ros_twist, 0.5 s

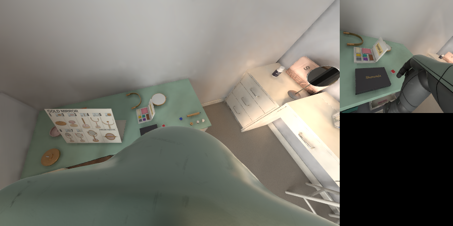R 265 151 118, 18 15 -97, 94 -31 12, 53, tips 21 7 149, 20 106 150, 8 52 90, -13 48 80. Base. Camera 94 9 884, 47 7 -88, 15 -99 0

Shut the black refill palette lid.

twist: {linear: {x: -0.010, y: -0.009, z: 0.020}, angular: {x: 0.06, y: -0.11, z: 0.02}}
gripper: {position: 0.053}
thumb: {thumb_x: 0.000, thumb_y: 0.000, thumb_z: 0.000}
index: {index_x: 0.000, index_y: 0.000, index_z: 0.000}
middle: {middle_x: 0.000, middle_y: 0.000, middle_z: 0.000}
ring: {ring_x: 0.000, ring_y: 0.000, ring_z: 0.000}
cmd_vel: {linear: {x: 0.000, y: 0.000}, angular: {z: 0.000}}
